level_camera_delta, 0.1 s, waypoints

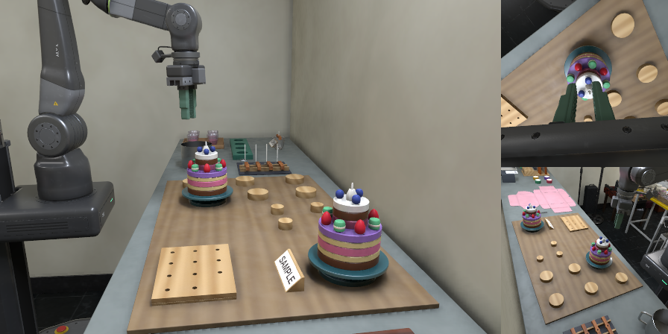R -158 118 988, 1 100 0, 38 0 92, 19. Base. Camera 357, 0 25 97, 100 0 0

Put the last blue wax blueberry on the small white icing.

R473476504500500501500
